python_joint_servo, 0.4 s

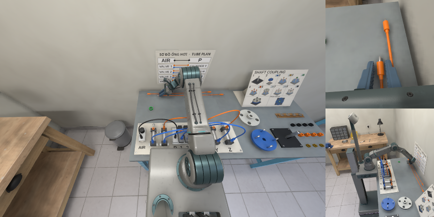R joints -4 67 -4 71 61 59 49, 684 173 25, 0 71 -71, 100 2 1, 20. Torso joints 609. Base. Head 0 54. Camera -3 150 760, 58 0 -81, 0 -100 0
arm.servo_j([-0.067, 1.175, -0.075, 1.245, 1.064, 1.036, 0.861])
arm.gripper.move(0.020)
torso.move(0.609)
base.move(0.000, 0.000, 0.000)
head.move(0.000, 0.949)

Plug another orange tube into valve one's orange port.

arm.servo_j([-0.065, 1.194, -0.071, 1.234, 1.066, 1.029, 0.854])
arm.gripper.move(0.000)
